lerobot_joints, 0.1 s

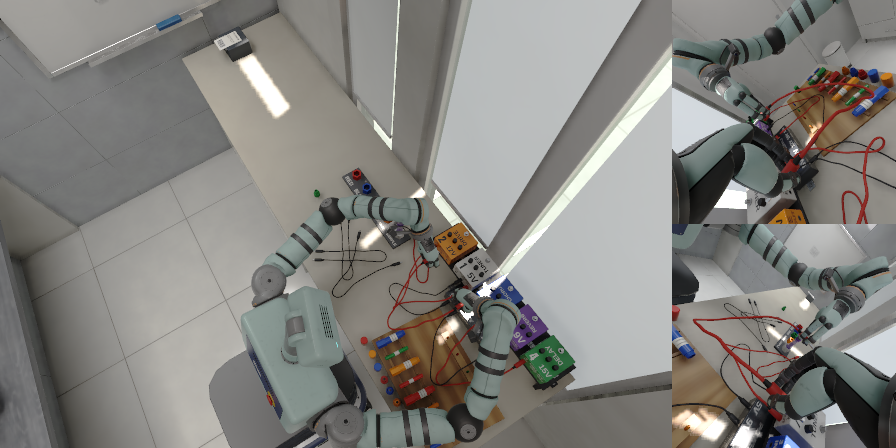R joints 95 52 -41 78 145 -110 -3, 573 -118 228, -1 0 -100, 0 100 0, 9, tips 13 29 104, 18 50 105, 4 51 104. L joints 97 44 -42 80 134 -104 3, 571 48 227, 4 1 -100, -4 100 0, 8, tips 12 -28 104, 17 -48 105, 4 -49 105. Torso joints 141. Base. Camera 186 -268 1509, 15 40 -90, 86 -50 -8
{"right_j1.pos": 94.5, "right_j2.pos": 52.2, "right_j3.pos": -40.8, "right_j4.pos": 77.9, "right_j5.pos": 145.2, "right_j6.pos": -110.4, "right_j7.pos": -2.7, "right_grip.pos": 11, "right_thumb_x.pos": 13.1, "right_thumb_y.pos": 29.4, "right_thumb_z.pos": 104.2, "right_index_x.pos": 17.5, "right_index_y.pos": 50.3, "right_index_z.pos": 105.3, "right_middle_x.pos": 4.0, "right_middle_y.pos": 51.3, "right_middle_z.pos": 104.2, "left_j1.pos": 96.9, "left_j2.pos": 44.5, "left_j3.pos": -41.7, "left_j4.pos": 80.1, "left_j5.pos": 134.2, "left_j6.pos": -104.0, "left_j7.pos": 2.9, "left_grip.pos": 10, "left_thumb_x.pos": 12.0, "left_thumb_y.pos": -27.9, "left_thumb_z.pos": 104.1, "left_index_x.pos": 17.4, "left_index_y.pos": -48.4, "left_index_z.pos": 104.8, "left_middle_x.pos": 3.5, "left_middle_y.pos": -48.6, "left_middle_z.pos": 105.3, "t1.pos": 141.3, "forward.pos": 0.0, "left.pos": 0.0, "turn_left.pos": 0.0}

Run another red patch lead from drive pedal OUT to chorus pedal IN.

{"right_j1.pos": 90.0, "right_j2.pos": 48.7, "right_j3.pos": -40.5, "right_j4.pos": 74.8, "right_j5.pos": 139.5, "right_j6.pos": -107.9, "right_j7.pos": -8.7, "right_grip.pos": 0, "right_thumb_x.pos": 16.4, "right_thumb_y.pos": 45.6, "right_thumb_z.pos": 98.2, "right_index_x.pos": 16.9, "right_index_y.pos": 37.9, "right_index_z.pos": 100.6, "right_middle_x.pos": 4.0, "right_middle_y.pos": 47.1, "right_middle_z.pos": 102.4, "left_j1.pos": 90.9, "left_j2.pos": 41.7, "left_j3.pos": -40.4, "left_j4.pos": 79.4, "left_j5.pos": 127.4, "left_j6.pos": -100.6, "left_j7.pos": -6.1, "left_grip.pos": 0, "left_thumb_x.pos": 13.0, "left_thumb_y.pos": -44.4, "left_thumb_z.pos": 98.2, "left_index_x.pos": 16.7, "left_index_y.pos": -38.7, "left_index_z.pos": 101.4, "left_middle_x.pos": 3.6, "left_middle_y.pos": -42.3, "left_middle_z.pos": 102.7, "t1.pos": 141.1, "forward.pos": 0.1, "left.pos": -0.1, "turn_left.pos": 0.0}
